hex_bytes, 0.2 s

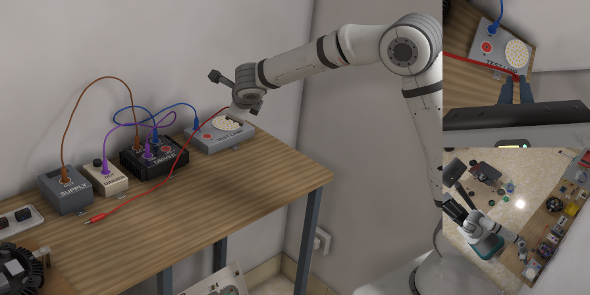R 74 732 1320, -6 75 66, 39 -59 70, 11. Camera 850, 2 54 84, 100 -4 0

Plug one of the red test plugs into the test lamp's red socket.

8C57757FC930879B11FFF
